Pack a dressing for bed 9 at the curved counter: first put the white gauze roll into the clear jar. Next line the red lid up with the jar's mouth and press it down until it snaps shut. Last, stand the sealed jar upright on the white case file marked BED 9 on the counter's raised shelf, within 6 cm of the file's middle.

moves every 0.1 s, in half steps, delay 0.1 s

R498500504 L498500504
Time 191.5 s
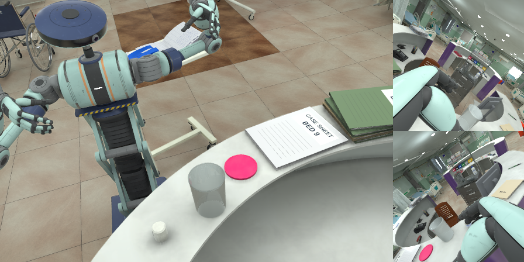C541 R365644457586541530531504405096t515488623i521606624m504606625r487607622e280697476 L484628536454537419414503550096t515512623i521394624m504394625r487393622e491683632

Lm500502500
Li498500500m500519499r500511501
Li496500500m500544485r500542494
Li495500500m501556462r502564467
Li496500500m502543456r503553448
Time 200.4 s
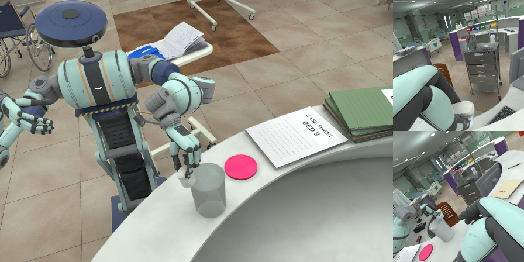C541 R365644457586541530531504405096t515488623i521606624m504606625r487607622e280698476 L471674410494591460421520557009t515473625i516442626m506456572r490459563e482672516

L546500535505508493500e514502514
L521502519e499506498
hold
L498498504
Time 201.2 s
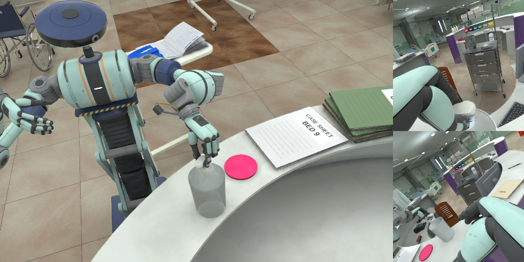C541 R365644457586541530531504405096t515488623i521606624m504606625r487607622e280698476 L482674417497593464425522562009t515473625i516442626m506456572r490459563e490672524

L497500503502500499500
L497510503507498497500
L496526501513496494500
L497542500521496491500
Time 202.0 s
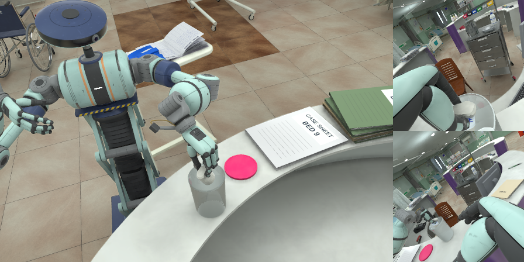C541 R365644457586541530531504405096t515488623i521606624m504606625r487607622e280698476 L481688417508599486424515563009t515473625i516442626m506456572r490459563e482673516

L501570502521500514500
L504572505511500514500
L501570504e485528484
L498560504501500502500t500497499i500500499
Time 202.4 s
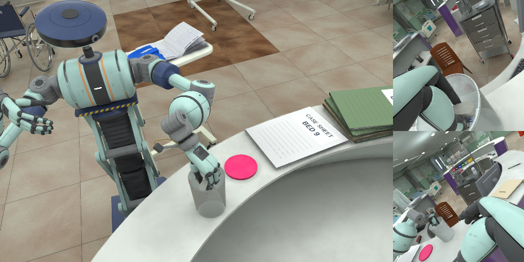C541 R365644457586541530531504405096t515488623i521606624m504606625r487607622e280698476 L481703417501600500423501564009t515473625i516442626m506456572r490459563e481678515

L498544504501500502500t500503499i499491500m500500502r500500502
L497522505t500506499i499486499
Lt501507499i500487499m500500502r500500502
Li500490499
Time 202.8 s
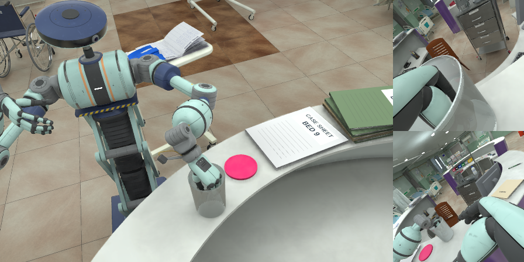C541 R365644457586541530531504405096t515488623i521606624m504606625r487607622e280698476 L481712417500600500423500564017t515476624i515432626m506456573r490459565e482681516

Lt500503500i500496500
L498498504t500501500
hold
hold
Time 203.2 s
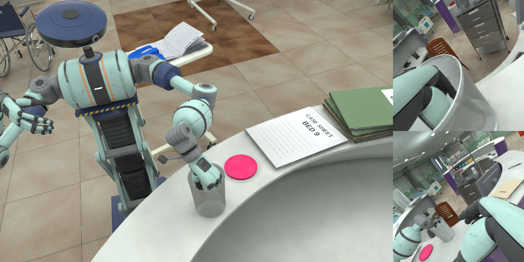C541 R365644457586541530531504405096t515488623i521606624m504606625r487607622e280698476 L481711417500600500423500564024t515480624i515426625m506456574r490459566e482681516

Lt500499500i500501500
L498494504t500498500i500502500m500500499r500500499
L498480504m500500498
L499460506499500498500t500500501i499500500m500500501r500500501
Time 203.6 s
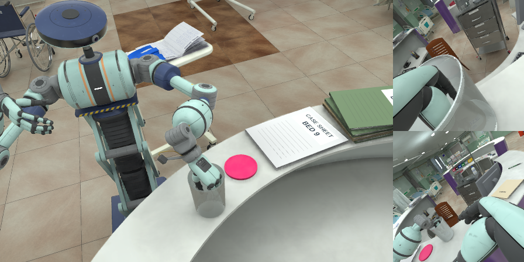C541 R365644457586541530531504405096t515488623i521606624m504606625r487607622e280698476 L481711417500600500423500564022t515479624i515427625m506456573r490459565e482681515

L498436507496500498500i500499500
L497436505496500498500t500501500
L497460505
hold
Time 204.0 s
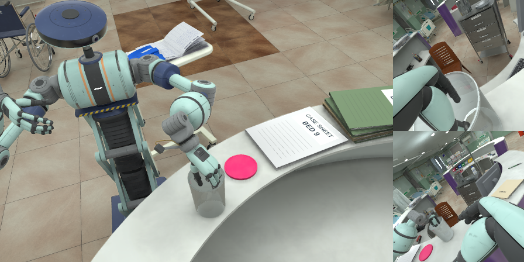C541 R365644457586541530531504405096t515488623i521606624m504606625r487607622e280698476 L481700417501600498423502564023t515479625i515426625m506456574r490459566e481676515

hold
R500500503 L501484504497500497500
L499466506494500492500t500503500i500498500
L496448508489500486500t500504500i500497500
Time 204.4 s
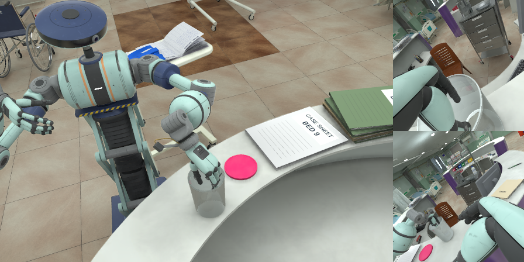C541 R365644457586541530531504405096t515488623i521606624m504606625r487607622e280698476 L482698417503600497423504564023t515479624i515426625m506456575r490459566e481676515

L495440509486500483500
L496432508485500481500
L495434507485500481500
L497444505487500484500
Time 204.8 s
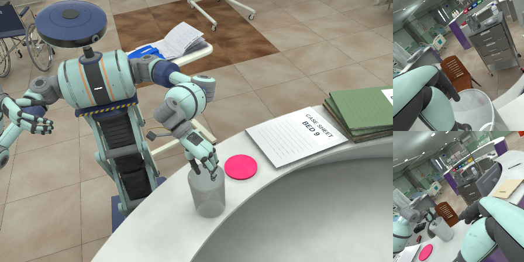C541 R365644457586541530531504405096t515488623i521606624m504606625r487607622e280698476 L481685417515598488425520563028t515483624i515424625m506456575r490459566e482672516

L497460505492500491500
L498480504496500495500
L498492504
hold
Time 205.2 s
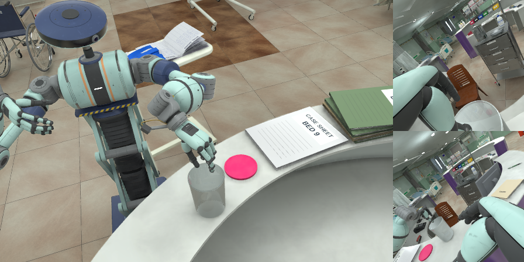C541 R365644457586541530531504405096t515488623i521606624m504606625r487607622e280698476 L481678417521596482426528562028t515483624i515424625m506456575r490459566e482669516

hold
hold
hold
L497500505
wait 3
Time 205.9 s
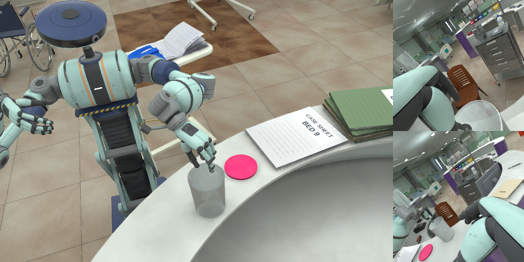C541 R365644457586541530531504405096t515488623i521606624m504606625r487607622e280698476 L481678417521596482426528562028t515483624i515423625m506456575r490459566e482669516

Lt500502501i500497500
Lt500514501i500483498m499497510r500500505
Lt499531497i502467494m498473534r498493526
Lt499543488i505458487m498435539r496454548
Lt499537485i505464485m499421523r498417535
Lt499525485i504477487m500441503r499424515
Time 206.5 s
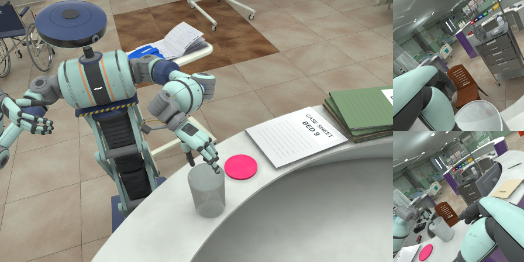C541 R365644457586541530531504405096t515488623i521606624m504606625r487607622e280698476 L481678417521596482426528562082t514511623i517393620m504434608r489453594e482669516

Lt501511490m500472493r498453494
Lt501505495m500488495r500481491
Lr500490494
L506498513501500502500t500496504i500505504m500502503r500501502
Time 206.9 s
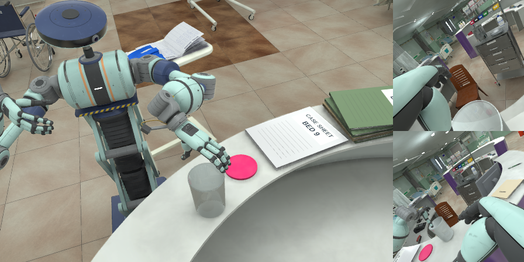C541 R365644457586541530531504405096t515488623i521606624m504606625r487607622e280698476 L481678417521596482426528562096t515536607i521370607m504372610r488373607e482669516

L520498530503500503500i500506505r500504504
L534502552503500507500t500495505i500506505m500506505e522504521
L548506569505500509500t500498502i500501501m500501500r500503502e536506538
L558512581508500509500t500499500i500501500m500500499r500501501
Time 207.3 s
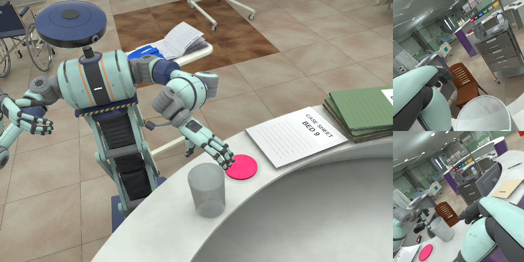C541 R365644456586541530531504405096t515488623i521606624m504606625r487607622e280698476 L485679422519597484426525562096t515532611i521376612m504375613r488375610e486670520

L558524584509500511500t500499500i500501501m500501501
L556538581510500512500t500500499i500502501m500500501
L552550574510498512500
L548562569509498511500t500501500m500501501
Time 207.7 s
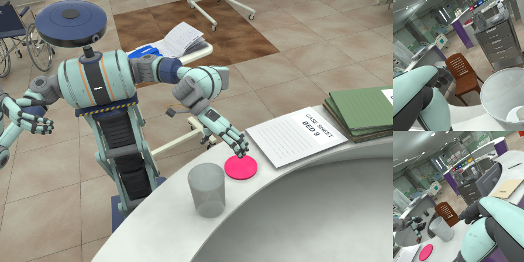C541 R365644457586541530531504405096t515488623i521606624m504606625r487607622e280698476 L497684438512599489424516563096t515531612i521377613m504376614r488376611e497673534

L545574561508500509500m500501500
L537582552508500509500
L531588544506500508500t500499500m500501500
L523588535505498506500e508526522
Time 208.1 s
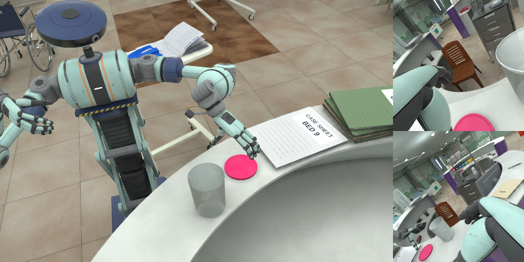C541 R365644457586541530531504405096t515488623i521606624m504606625r487607622e280698476 L506701452504600496423506563096t515531612i521378613m504377614r488376611e505682551

L517590527505498506500
R500498503 L514574520504500505500
L509556514503500503500
L505532509
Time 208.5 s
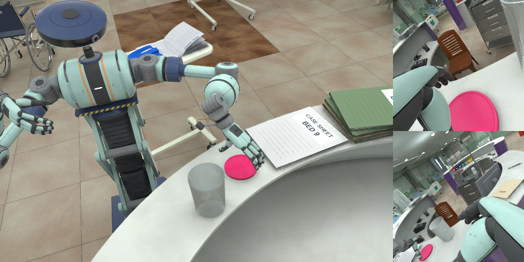C541 R365644457586541530531504405096t515488623i521606624m504606625r487607622e280698476 L510717456501600499422501563096t515530612i521378613m504377614r488376611e507685557

L499514506
hold
hold
hold
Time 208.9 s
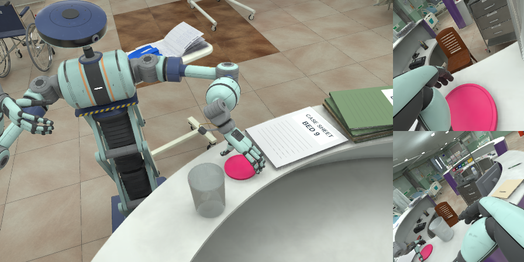C541 R365644457586541530531504405096t515488623i521606624m504606625r487607622e280698476 L510722457500600500422500563096t515530612i521378613m504377614r488376611e507686558

hold
hold
L500496503
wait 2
L500498503
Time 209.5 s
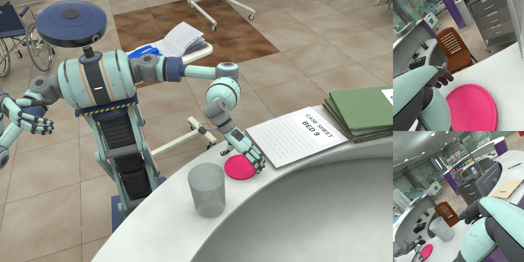C541 R365644457586541530531504405096t515488623i521606624m504606625r487607622e280698476 L510721457500600500422500563096t515530612i521378613m504377614r488376611e507686558

hold
L500500503t500499501i500501501
L497504503t500495503i500504502m500502501
L497508503501500502500t500489506i500507504m500504502
L497510503t500488507i500507504m500504502
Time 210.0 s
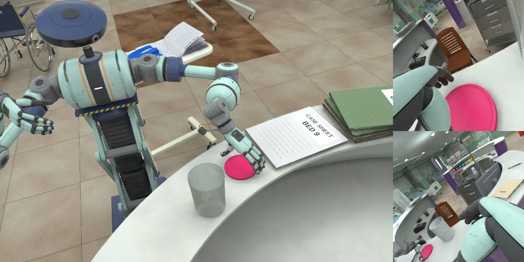C541 R365644457586541530531504405096t515488623i521606624m504606625r487607622e280698476 L510722457500600500422500563096t515528613i521380614m504378614r488376611e507686558

L498510504t500505497i500496498m500498499
L498510504t500508496
L500510503
L500510503m500499500
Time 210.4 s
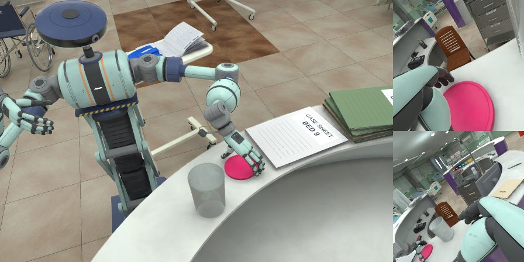C541 R365644457586541530531504405096t515488623i521606624m504606625r487607622e280698476 L510725457500600500422499563096t515528613i521378613m504377614r488376611e507687558

L498510504
L498510504
L500510503
R500500503 L498498504
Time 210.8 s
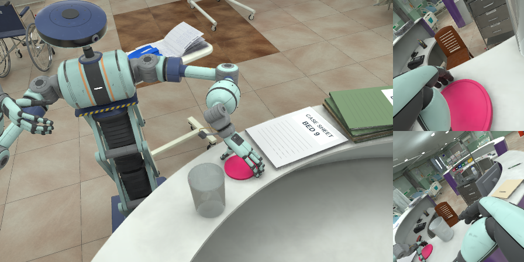C541 R365644457586541530531504405096t515488623i521606624m504606625r487607622e280698476 L510726457500600500422500563096t515529613i521378613m504376614r488376611e507687558

L500496503
hold
hold
hold
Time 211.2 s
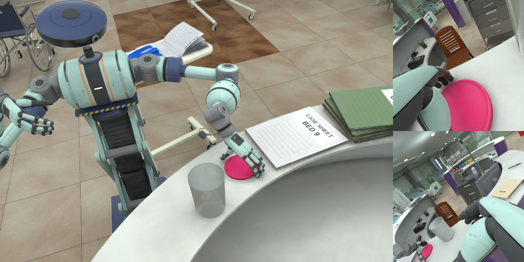C541 R365645456586541530531504405096t515488623i521606624m504606625r487607622e280698476 L510726457500600500422500563096t515529613i521378613m504377614r488376611e507687558

hold
Lt500497502i500502502m500502502r500503502
Lt500494504i500505504m500506504r500507505
Lt500491506i500509507m500509507r500510507
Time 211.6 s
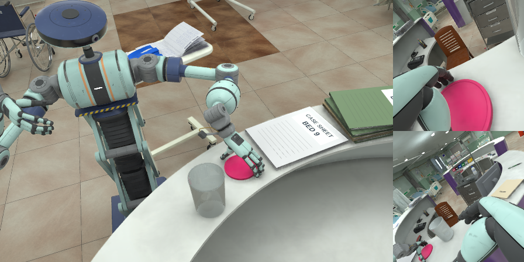C541 R365645457586541530531504405096t515488623i521606624m504606625r487607622e280698476 L510726457500600500422500563096t515528614i521378614m504377615r488377612e507687558

Lt500490506i500511507m500512508r500511507
Li500511507m500515508r500511507
Li500511506m500517507r500511504
Lt501494502i500507502m500507501r500503502
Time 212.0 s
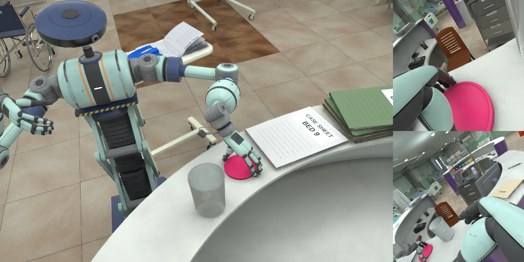C541 R365644457586541530531504405096t515488623i521606624m504606625r487607622e280698476 L510725457501600499422501563096t515520619i521388621m504383621r488392621e507687558

Lt501483504i500515504m500510501
L499510506t502465507i499522504m500513501
Lt502463507i499524505m500514502r500506501
Lt501460505i499531507m500517504r500508502
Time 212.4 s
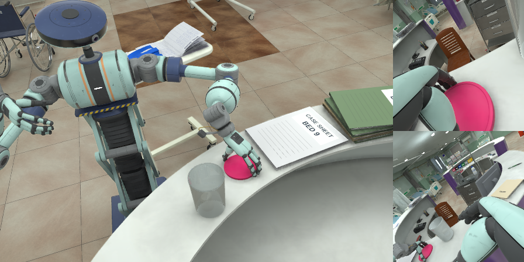C541 R365645457586541530531504405096t515488623i521606624m504606625r487607622e280698476 L510725457501600499422501563096t515518620i521389621m504387621r488392621e507687558

Lt501459505m500516505
Lt500459504i499532507r500507502
L499508506
hold
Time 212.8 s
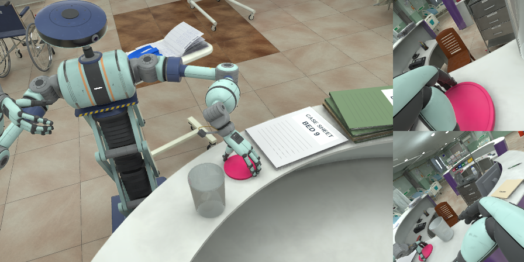C541 R365645457586541530531504405096t515488623i521606624m504606625r487607622e280698476 L510724457501600499422502563096t516517621i521389622m504388622r487394622e507687558

hold
L498486501
L497460500503500503500
L495424494
L494408492500502503500t501470501i500525499m500524500
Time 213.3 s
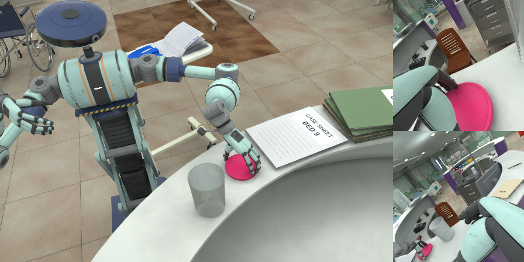C541 R365645457586541530531504405096t515488623i521606624m504606625r487607622e280698476 L510719457500600499422501563071t515491625i520411628m504399625r487399623e506685556

L487392484i500513498m500508501
L481392477498500504500t499522500i501485498m500501500r500504499
L472400466497500503500t499530499i501475499m500490500r500502498e467462418
L478436476t499532498i500474498m500489499r500498498
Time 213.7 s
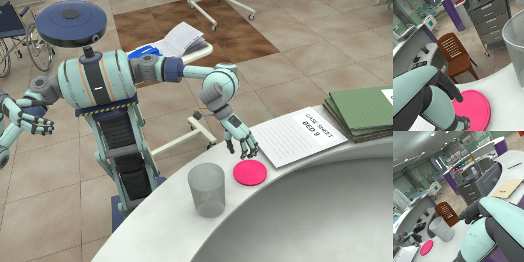C541 R365645457586541530531504405096t515488623i521606624m504606625r487607622e280698476 L508701453499600499423500564042t516475626i521425627m504410626r487401623e504681550

L489478493t500519498i500488499m500490500r500493499
L500500503i500493499
hold
Li500498500
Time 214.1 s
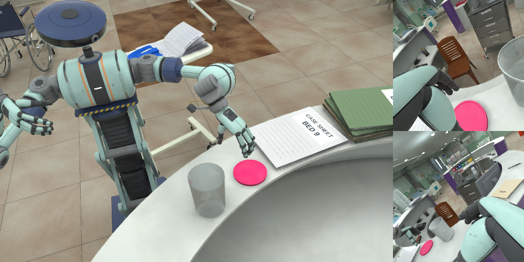C541 R365645456586541530531504405096t515488623i521606624m504606625r487607622e280698476 L505693449498600498423500564095t515509624i521399625m504398626r487397622e502677545

hold
R497500503
L504512505500498500500t500503499i500497499m500496499r500497500
L514532504502496499500t500506497i500494497m500493498r500493498
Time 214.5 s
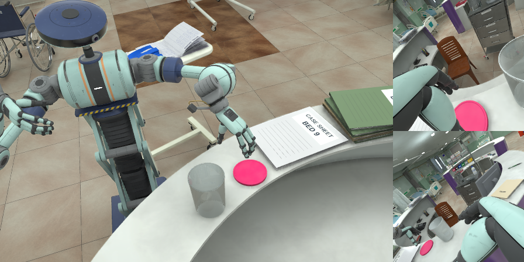C541 R365645457586541530531504405096t515488623i521606624m504606625r487607622e280698476 L505693449498600498423500564096t515509624i521397625m504397626r487397622e502677545

L522548505502492499500t500511495i500490495m500490496r500490496
L527554504502492499500t500512494i500488493m500489494r500490494
L527558504500492500500t497511494i500485492m500489493r500489493
L527558504500492500500t498510493i500486491m500489492r500491494
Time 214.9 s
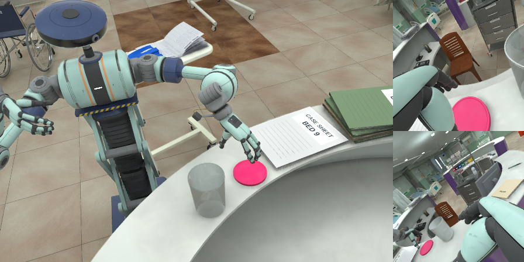C541 R365645457586541530531504405096t515488623i521606624m504606625r487607622e280698476 L509701449499600499420500560096t515519620i521391623m504388622r487387618e503680546

L525556505502490499500i500489492m500493495r500492495
L525554505502490499500t502504497i500491493
L523550502500492500500
L519544505500494500500i500500498
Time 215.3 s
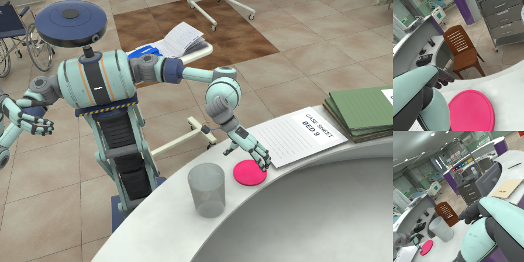C541 R365645457586541530531504405096t515488623i521606624m504606625r487607622e280698476 L515714450500600500416500555096t514529613i521378615m504377615r487377611e504685548

L511526504
L504510505
hold
hold
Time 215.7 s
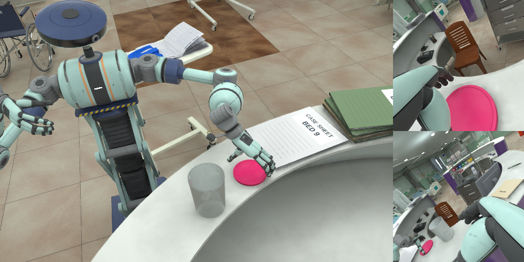C541 R365645457586541530531504405096t515488623i521606624m504606625r487607622e280698476 L517720450500600500415500553096t515529613i521378613m504377615r487376611e504687549

L500500503
L500504503
L500508503500498500500
L497510503
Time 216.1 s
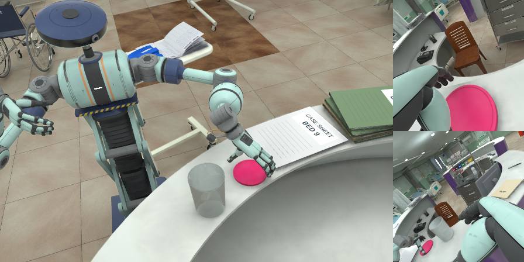C541 R365645457586541530531504405096t515488623i521606624m504606625r487607622e280698476 L518721450500600500415500553096t515529613i521378613m504377615r487376611e504687549

L497510503
L497510503
L498510504
L498510504
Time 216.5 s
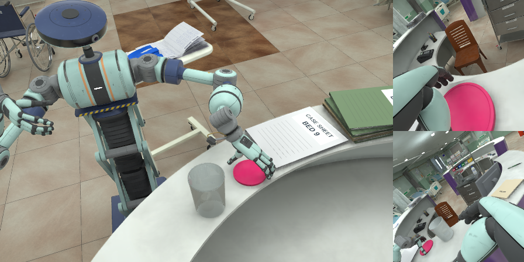C541 R365645457586541530531504405096t515488623i521606624m504606625r487607622e280698476 L517723450500600500415500552096t515529613i521378613m504377615r487376611e504688549

L501510504e491498476
L500510503e490500475
L500508503
L498510504
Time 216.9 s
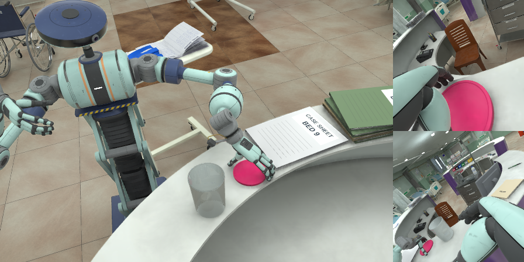C541 R365645457586541530531504405096t515488623i521606624m504606625r487607622e280698476 L517726449500600500415500552096t515529613i521378613m504377615r487376611e504687549

L498510504
R500500503 L498498504
hold
Lm501501501
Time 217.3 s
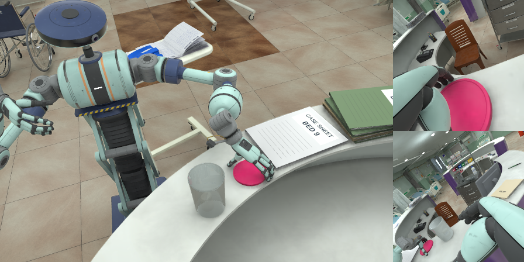C541 R365645457586541530531504405096t515488623i521606624m504606625r487607622e280698476 L517726450501600500415501552096t515529613i521378613m504377614r487376611e504688549

hold
hold
hold
L501498504t500497502i500502502m500504502r500504503
